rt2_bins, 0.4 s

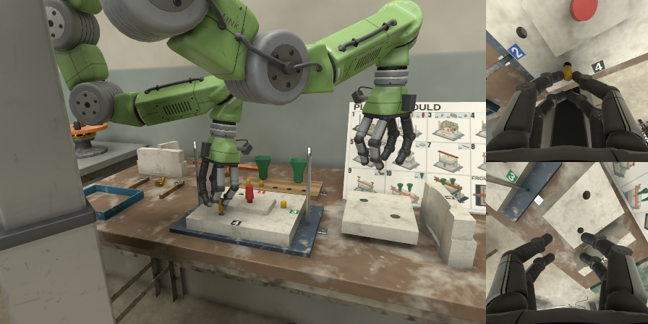R 473 -237 184, 0 0 -100, 98 -18 0, 43, tips 18 -30 147, 18 30 146, -18 29 147, -18 -29 147. L 213 18 85, -21 0 -98, 1 -100 -1, 10, tips 18 14 147, 18 -12 147, -18 -6 146, -18 6 146. Base. Camera -123 -538 371, 58 76 -29, 79 -61 -4

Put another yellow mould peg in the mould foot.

0 128 128 128 128 128 128 168 128 128 128 128 128 128 128 128 128 128 128 128 128 129 120 125 133 129 255 128 128 128 128 128 128 128 128 128 128 128 128 128 128 128
